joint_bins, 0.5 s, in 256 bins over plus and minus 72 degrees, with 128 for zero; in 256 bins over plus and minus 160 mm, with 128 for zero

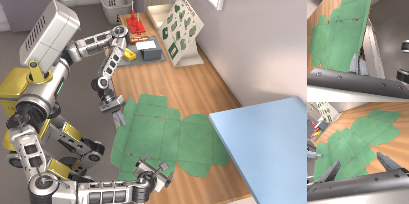R joints 95 58 -107 74 -25 58 -64, 550 -241 879, 23 81 -54, 87 -42 -27, 110. L joints 103 28 -108 135 -131 64 20, 370 -4 846, 51 -37 -78, -82 5 -57, 3. Torso joints 280. Base. Camera 567 -842 1817, -5 71 -70, 100 9 2

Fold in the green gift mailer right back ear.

122 127 130 122 136 128 129 255 130 136 127 130 133 120 116 0 128 128 128 128
